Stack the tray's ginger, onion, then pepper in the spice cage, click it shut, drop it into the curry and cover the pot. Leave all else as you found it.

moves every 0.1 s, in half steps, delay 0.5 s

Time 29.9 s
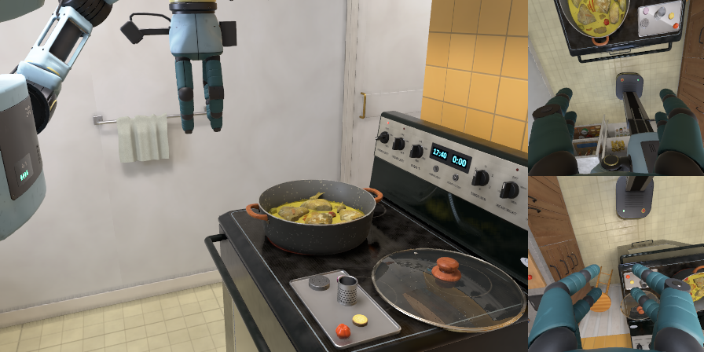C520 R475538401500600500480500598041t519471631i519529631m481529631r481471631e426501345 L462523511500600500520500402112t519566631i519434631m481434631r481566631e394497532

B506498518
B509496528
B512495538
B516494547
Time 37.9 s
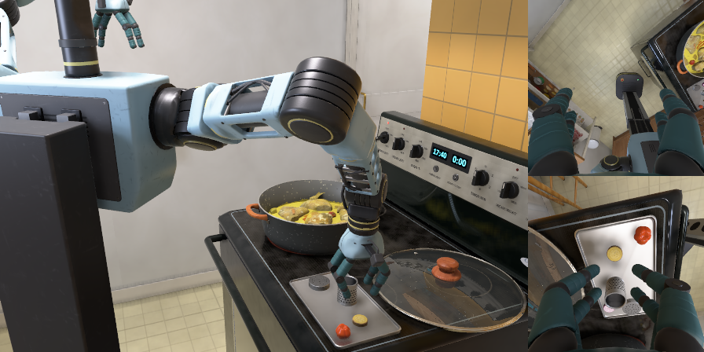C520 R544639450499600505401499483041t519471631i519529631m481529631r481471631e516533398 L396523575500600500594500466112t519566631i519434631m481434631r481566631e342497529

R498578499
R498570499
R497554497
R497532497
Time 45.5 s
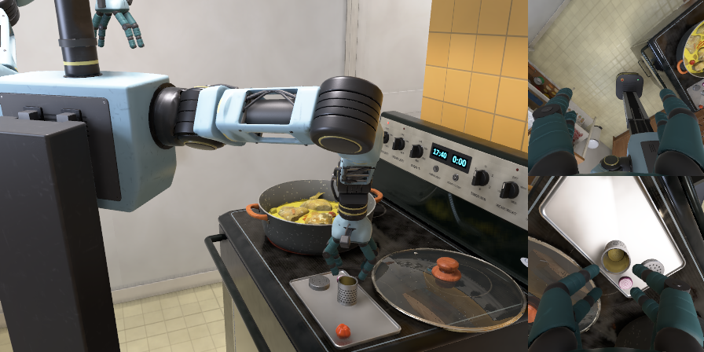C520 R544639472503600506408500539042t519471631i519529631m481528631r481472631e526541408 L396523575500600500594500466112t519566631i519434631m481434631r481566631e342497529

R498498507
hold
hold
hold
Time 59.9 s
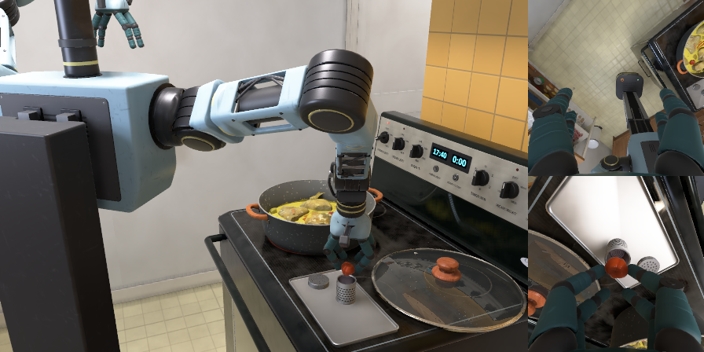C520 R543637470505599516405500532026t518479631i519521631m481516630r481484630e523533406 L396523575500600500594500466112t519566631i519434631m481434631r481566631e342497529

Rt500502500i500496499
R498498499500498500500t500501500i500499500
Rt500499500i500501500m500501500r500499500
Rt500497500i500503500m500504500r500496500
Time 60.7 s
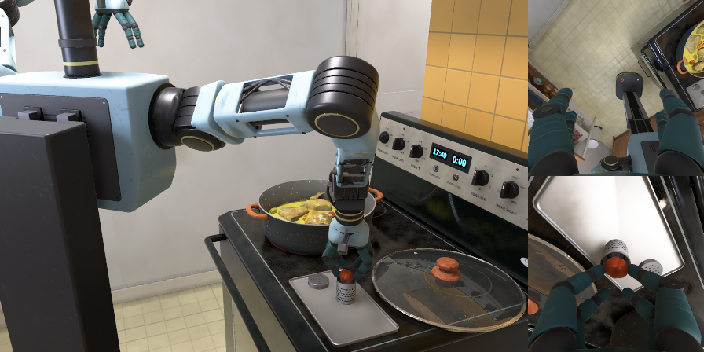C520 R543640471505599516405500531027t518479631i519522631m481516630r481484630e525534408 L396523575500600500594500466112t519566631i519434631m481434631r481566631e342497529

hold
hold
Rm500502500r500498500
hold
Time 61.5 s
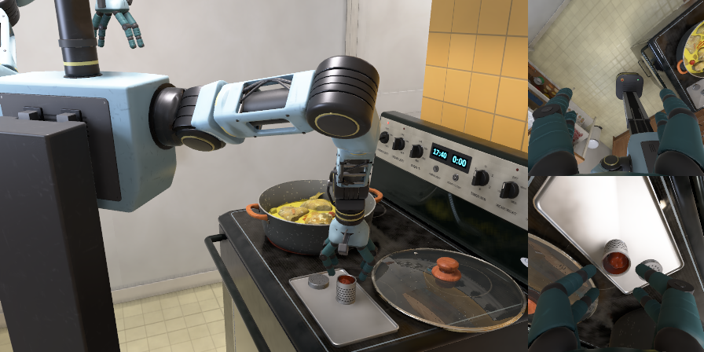C520 R543640470505599516405500531051t518466631i519534631m481533631r481467631e525534408 L396523575500600500594500466112t519566631i519434631m481434631r481566631e342497529

R452492537484446501500
R446498543482436501500
R444502543482432501500
R447502540484436501500
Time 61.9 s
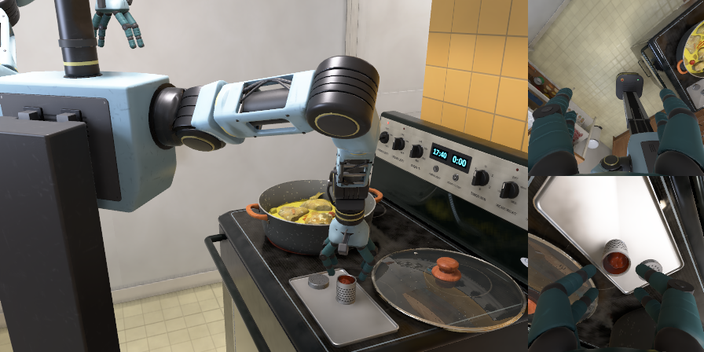C520 R542640472505599515404501527051t518466631i519534631m481534631r481466631e525534408 L396523575500600500594500466112t519566631i519434631m481434631r481566631e342497529

R454502534485446500500
R469500522489464499500
hold
hold
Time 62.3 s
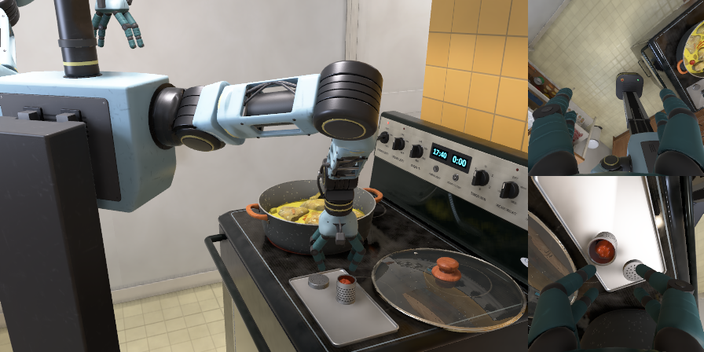C520 R534639478501600507400501494051t518466631i519534631m481534631r481466631e529538413 L396523575500600500594500466112t519566631i519434631m481434631r481566631e342497529

R496500499500498500500
R498500499
hold
hold
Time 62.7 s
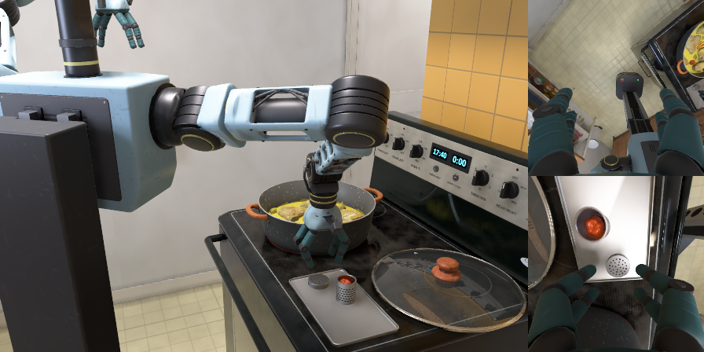C520 R528639482500600500404500471051t518466631i519534631m481534631r481466631e532542418 L396523575500600500594500466112t519566631i519434631m481434631r481566631e342497529

R498520499
R495544497
R495566497
R495572497
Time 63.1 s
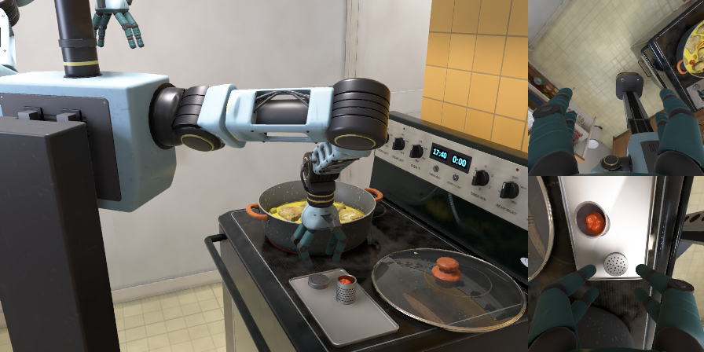C520 R528639482500600500405500469051t518466631i519534631m481534631r481466631e533543418 L396523575500600500594500466112t519566631i519434631m481434631r481566631e342497529

R495566497
R496550499
R497530497
hold
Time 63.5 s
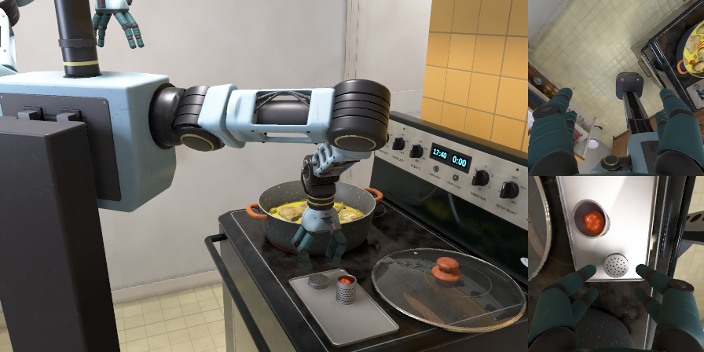C520 R528645482500600500405500469051t518466631i519534631m481534631r481466631e534545421 L396523575500600500594500466112t519566631i519434631m481434631r481566631e342497529

hold
hold
hold
hold
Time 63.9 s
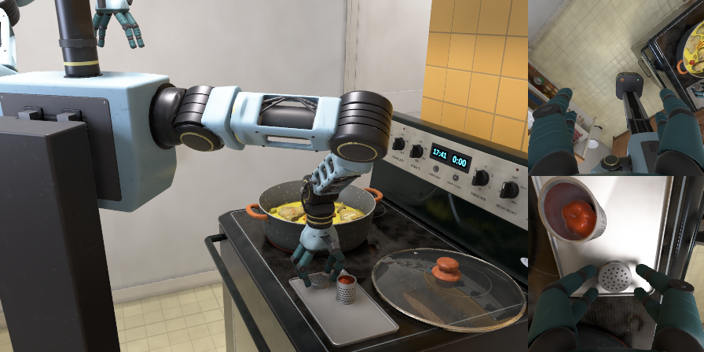C520 R527654482500600499405499469051t518466631i519534631m481534631r481466631e535550425 L396523575500600500594500466112t519566631i519434631m481434631r481566631e342497529

Rt500512500i500488500m500488500r500512500
hold
Rt500512500i500488500m500488500r500512500
Rt500502499i500497499m500497499r500503499
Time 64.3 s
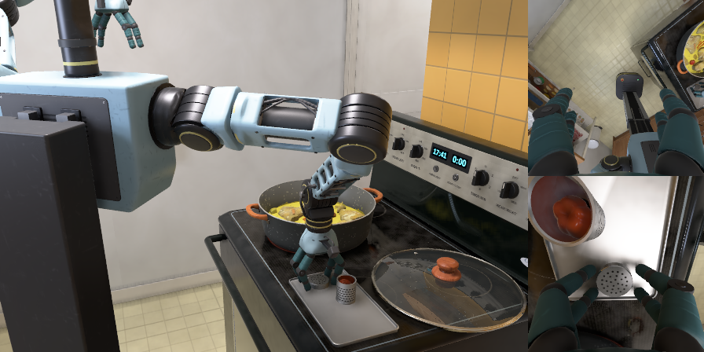C520 R527655482500600500405500469051t518466631i519534631m481534631r481466631e535550425 L396523575500600500594500466112t519566631i519434631m481434631r481566631e342497529

Rt500505498i500491498m500491498r500508498
Rt500509496i500485495m500485495r500514495
Rt500511497i500483495m500484495r500516495
hold
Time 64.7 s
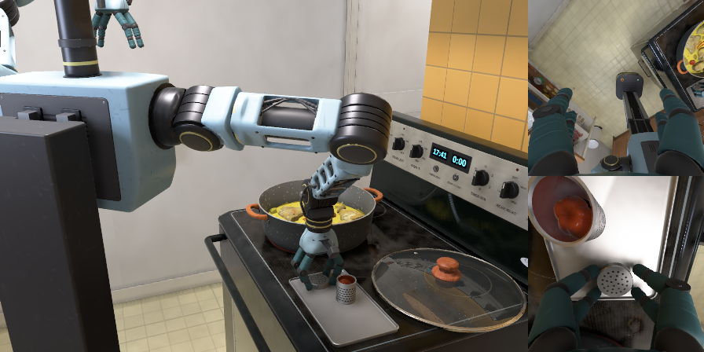C520 R527655482500600500405500469036t518474632i519526631m481526631r481474631e535550425 L396523575500600500594500466112t519566631i519434631m481434631r481566631e342497529

Rt500509498
hold
hold
R499496498
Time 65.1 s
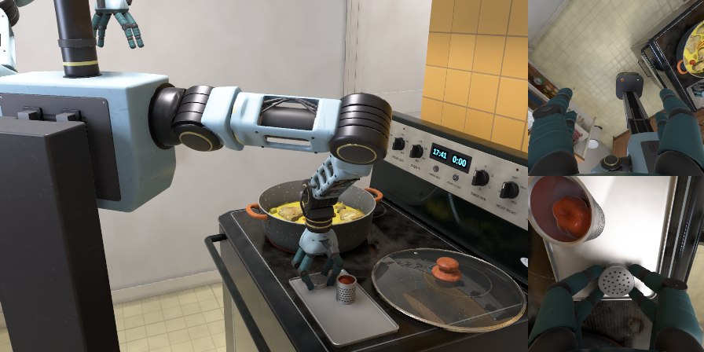C520 R527655482500600500405500469033t519476630i519525631m481525631r481476630e535550425 L396523575500600500594500466112t519566631i519434631m481434631r481566631e342497529

R499490498
R500482500
R498470499
R498450499
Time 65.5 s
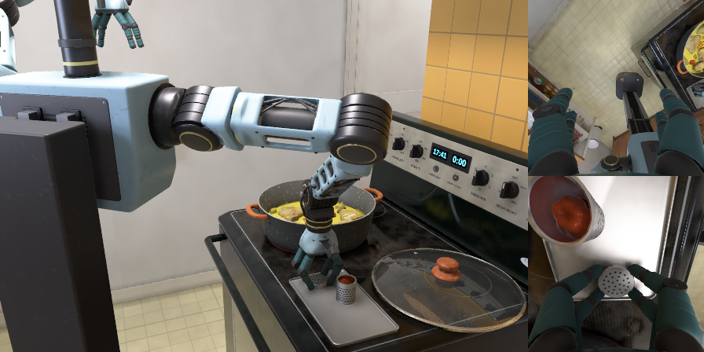C520 R527655482500600500405500469032t519476630i519525631m481524630r481476630e535550425 L396523575500600500594500466112t519566631i519434631m481434631r481566631e342497529

R499430496
R511416486e479460456
R525412472
R543436454
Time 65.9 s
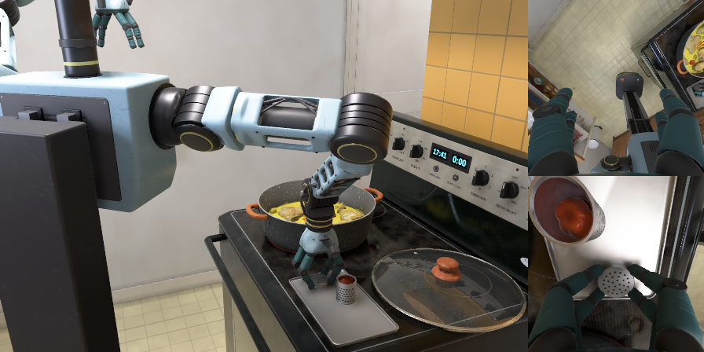C520 R527653482500600500405500470032t519476630i519525631m481524630r481476630e535549424 L396523575500600500594500466112t519566631i519434631m481434631r481566631e342497529

R557464440
R559486439
R551494448
R532498466
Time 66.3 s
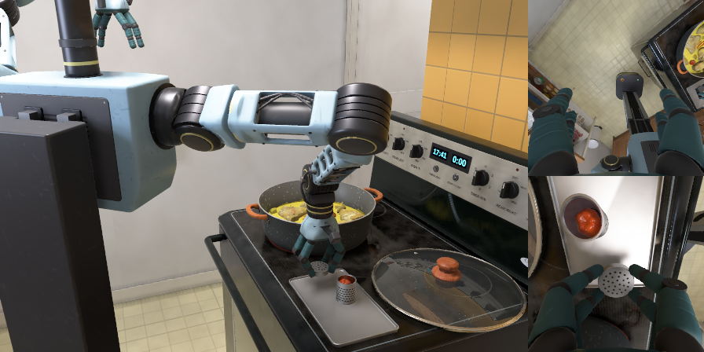C520 R528642481500600500405500469032t519476630i519525631m481524630r481476630e532542417 L396523575500600500594500466112t519566631i519434631m481434631r481566631e342497529

hold
hold
R499498498
hold
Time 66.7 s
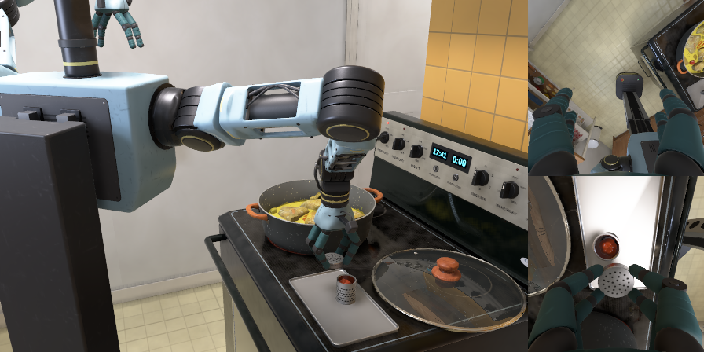C520 R538636472500600500405500469032t519476630i519525631m481524630r481476630e527536411 L396523575500600500594500466112t519566631i519434631m481434631r481566631e342497529

hold
R500504487511500503500
R504510478523500508500
R506512469532500509500
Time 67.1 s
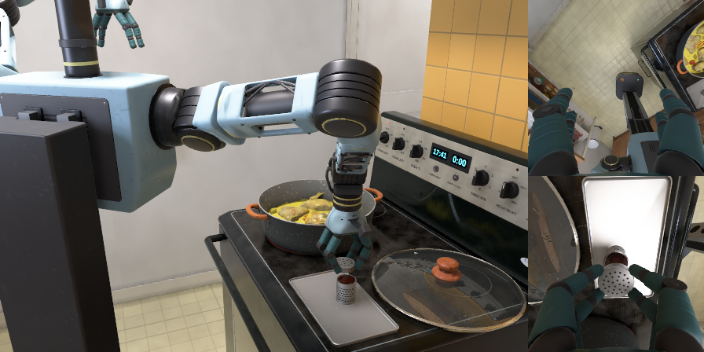C520 R540636470500600500405500469032t519476630i519525631m481524630r481476630e527535410 L396523575500600500594500466112t519566631i519434631m481434631r481566631e342497529

R508514469534500509500
R505512476525500507500
R504512486
R500512494
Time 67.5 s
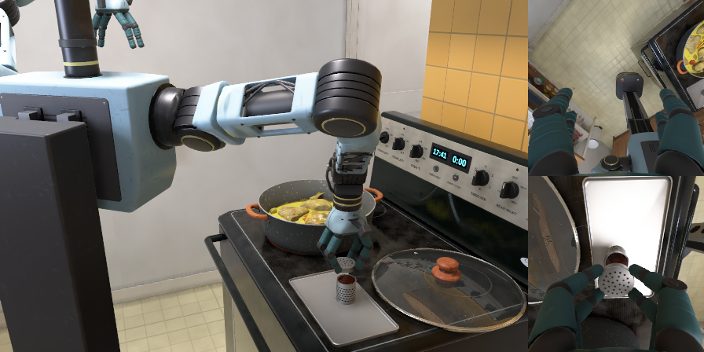C520 R540637469499600502405500469032t519476630i519525631m481524630r481476630e525534409 L396523575500600500594500466112t519566631i519434631m481434631r481566631e342497529

R499512498
R496508501
R497504503
R495502504
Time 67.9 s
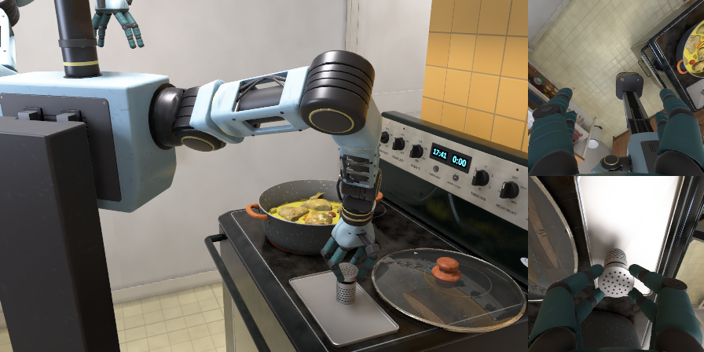C520 R542639465494598519405500469032t519476630i519525631m481524630r481476630e522532405 L396523575500600500594500466112t519566631i519434631m481434631r481566631e342497529

R493500506498500499500t499508498i501484495m501485496r501515496
R493502506488500495500i501484495m501485496r501515496
R494502508479500492500i501484495m501485495r501515495
R496504507470500490500i501485495m501485495r501515495
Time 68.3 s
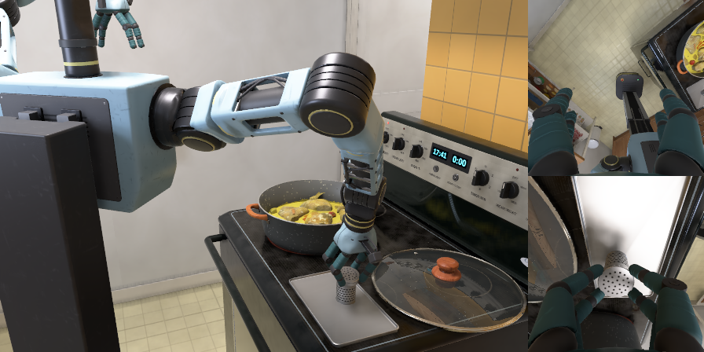C520 R542641465493598520405500469032t519476630i519525631m481524630r481476630e523533405 L396523576500600500594500466112t519566631i519434631m481434631r481566631e342497529

R496506507468500489500i501485495m501485495r501515495
Ri501485495m501485495r501515495
R498504501i501485495m501485495r501515495
R498502499495500497500i501485495m501485495r501515495
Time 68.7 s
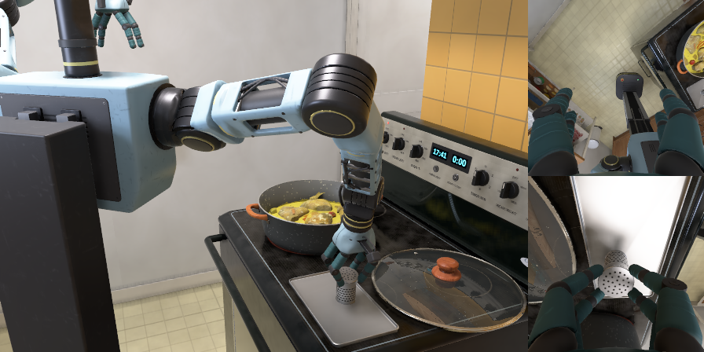C520 R541641466494598516405500469032t519476630i519524631m481524630r481476631e524533407 L396523575500600500594500466112t519566631i519434631m481434631r481566631e342497529

Ri502485495m502485495r502515495
Ri502485495m502486495r502515495
Ri502485495m502486495r502515495
Ri502485495m502486496r502515495
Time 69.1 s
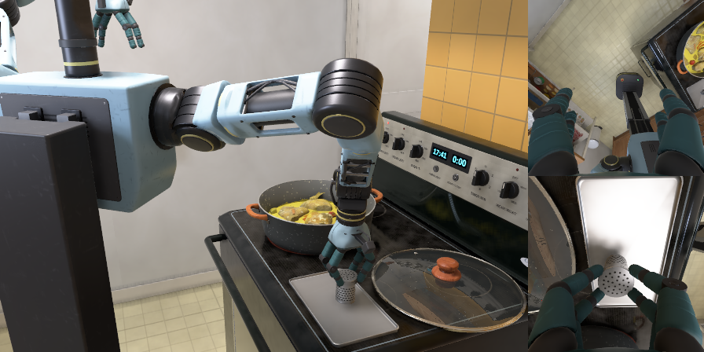C520 R541643467499600501405500469032t519476630i519524631m481524630r481476630e528536411 L396523576500600500594500466112t519566631i519434631m481434631r481566631e342497529

Ri502485495m502485496r502515495
R498500499t499513497i502478492m502478493r502522492
R498504499t499514496i502476491m502476492r502524491
R498508499i502476491m502476492r502524491
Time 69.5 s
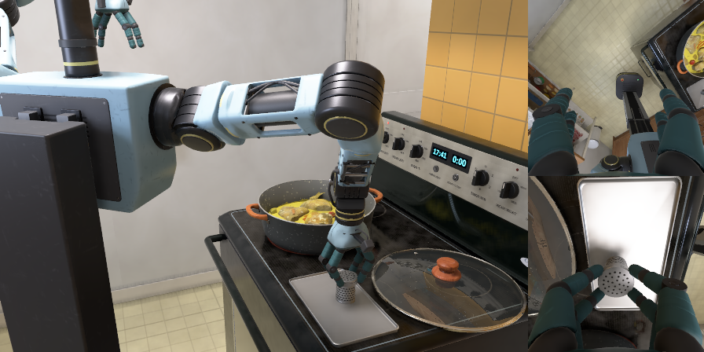C520 R541643467500600500405500469032t519476630i519524630m481524630r481476630e528536412 L396523575500600500594500466112t519566631i519434631m481434631r481566631e342497529

R498510499i502476491m502477491r502524491
R498510499i502476491m502477491r502524491
R499514498i502476491m502477491r502524490
R499514498i502477491m502477491r502524490
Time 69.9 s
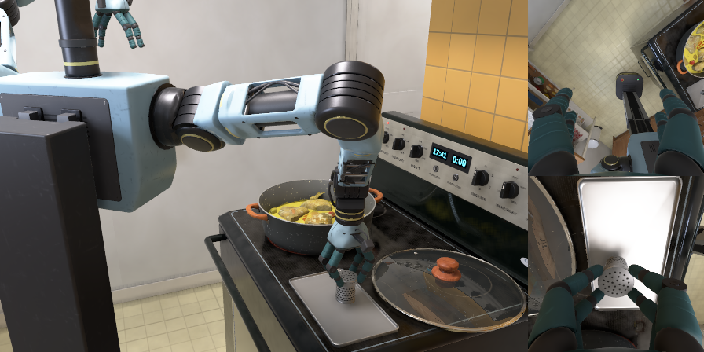C520 R541643467500600500405500469031t519476630i519524630m481523630r481476630e528536412 L396523575500600500594500466112t519566631i519434631m481434631r481566631e342497529

Ri502477491m502477491r502524490
Ri502477491m502477492r502524491
R499510498i502477491m502477492r502524491
Ri502477491m502477492r502524491
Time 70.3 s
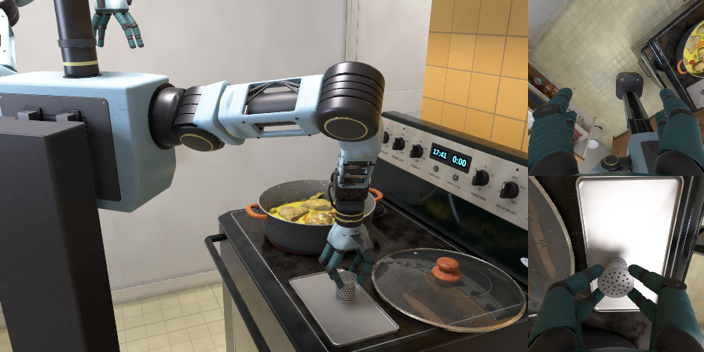C520 R541644467500600500405500469030t519476630i519523630m481523630r481477630e529537413 L396523575500600500594500466112t519566631i519434631m481434631r481566631e342497529

Ri502477491m502477492r502524491
Ri502477491m502477492r502524491
Ri502477491m502477492r502524491
R499508498i502477491m502477492r502524491
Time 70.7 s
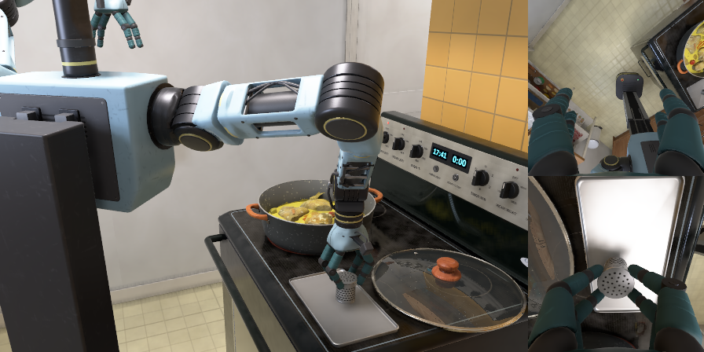C520 R541644467500600500405500469030t519476630i519523630m481523630r481477630e529537413 L395523575500600500594500466112t519566631i519434631m481434631r481566631e342497529

R499502498i502477491m502477492r502524491
R499494498i502477491m502477492r502524491e495502491
R499488498i502477491m502477492r502524491
R499482498i502477491m502477491r502524490
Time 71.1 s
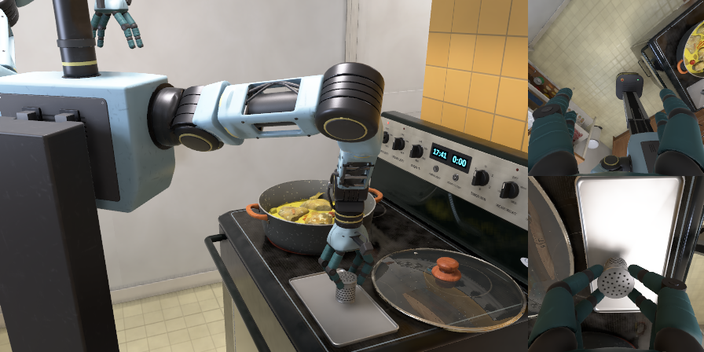C520 R541644467500600500405500469030t519476630i519523630m481523630r481477630e529537413 L395523575500600500594500466112t519566631i519434631m481434631r481566631e343497529

R497472497i502477491m502477491r502524490
R495466497i502477491m502477491r502524490
R496462499i502477491m502477491r502524490
R498464499i502477491m502477491r502524490
